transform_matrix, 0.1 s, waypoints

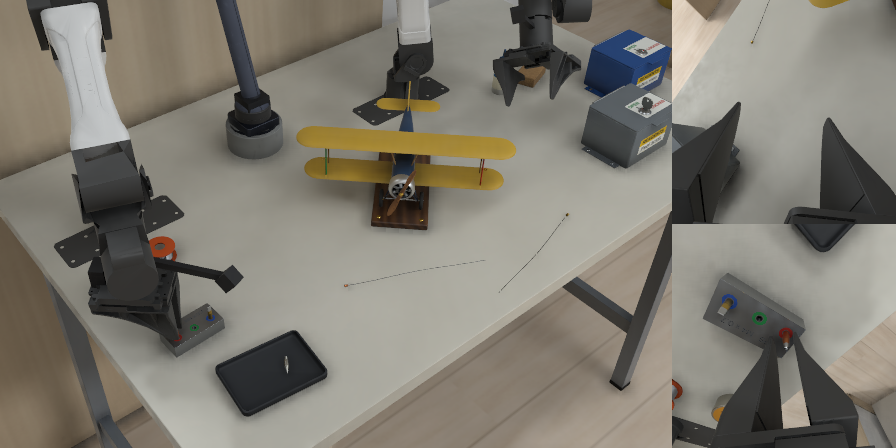R 324 -350 838, 0 -1 -100, 75 -67 1, 17. L 307 360 909, 58 -45 -68, -81 -41 -42, 75. Camera 1027 -638 1665, -58 47 -66, 63 78 0
right matrix: 0.666 0.746 0.004 0.324 0.746 -0.665 -0.010 -0.350 -0.005 0.010 -1.000 0.838; gripper: 0.017
left matrix: 0.088 -0.809 0.582 0.307 -0.792 -0.410 -0.451 0.360 0.604 -0.421 -0.677 0.909; gripper: 0.075

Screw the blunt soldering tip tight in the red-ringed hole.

right matrix: 0.366 0.931 0.001 0.325 0.931 -0.366 -0.003 -0.349 -0.003 0.002 -1.000 0.837
left matrix: 0.087 -0.809 0.582 0.307 -0.793 -0.410 -0.451 0.360 0.604 -0.422 -0.677 0.909
